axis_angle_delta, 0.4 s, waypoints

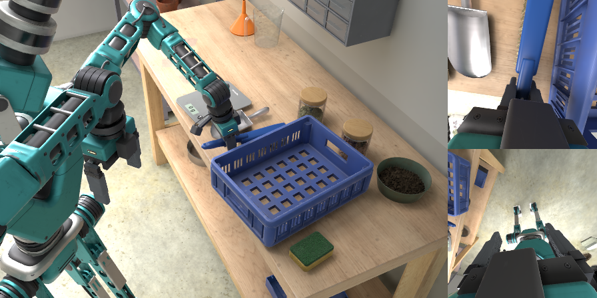R 284 13 354, 0 0 -100, 0 -100 0, 94. L 294 496 49, 13 16 -98, 77 -64 0, 26. Camera 741 -476 1008, -32 67 -67, 90 43 0

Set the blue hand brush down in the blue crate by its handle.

right position: 0.0 0.0 0.0
left position: 0.1 0.1 12.7; rotation: 0.66 -0.75 -0.07 0.5; gripper: 0.0
